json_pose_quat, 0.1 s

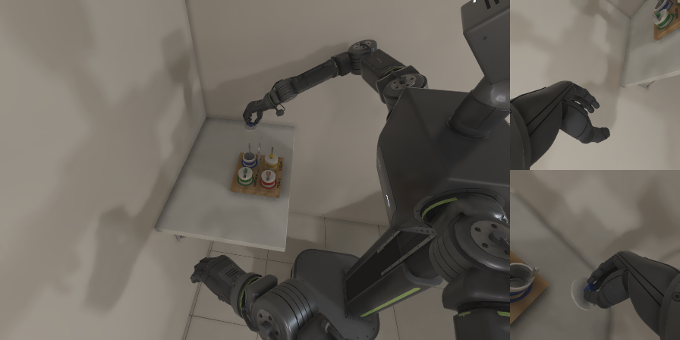R 522 -392 160, 21 0 -98, 98 6 21, 11, tips 12 26 104, 18 50 106, 3 49 105, -11 44 102, -23 45 91. L 482 278 290, 40 13 -91, -69 69 -21, 36, tips 13 -15 105, 17 -64 105, 4 -63 105, -10 -64 102, -23 -66 92. Camera 387 398 804, 9 -64 -77, -99 -15 1
{"right": {"position": [0.522, -0.392, 0.160], "rotation": [0.077, 0.681, 0.725, 0.072], "gripper": 0.011, "thumb": [0.012, 0.026, 0.104], "index": [0.018, 0.050, 0.106], "middle": [0.003, 0.049, 0.105], "ring": [-0.011, 0.044, 0.102], "little": [-0.023, 0.045, 0.091]}, "left": {"position": [0.482, 0.278, 0.290], "rotation": [0.213, -0.393, 0.894, -0.023], "gripper": 0.036, "thumb": [0.013, -0.015, 0.105], "index": [0.017, -0.064, 0.105], "middle": [0.004, -0.063, 0.105], "ring": [-0.010, -0.064, 0.102], "little": [-0.023, -0.066, 0.092]}}

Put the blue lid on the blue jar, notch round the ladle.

{"right": {"position": [0.520, -0.333, 0.159], "rotation": [0.062, 0.563, 0.820, 0.086], "gripper": 0.000, "thumb": [0.013, 0.034, 0.102], "index": [0.017, 0.044, 0.104], "middle": [0.003, 0.049, 0.104], "ring": [-0.011, 0.043, 0.102]}, "left": {"thumb": [0.012, -0.015, 0.105], "index": [0.017, -0.063, 0.105], "middle": [0.004, -0.064, 0.105]}}
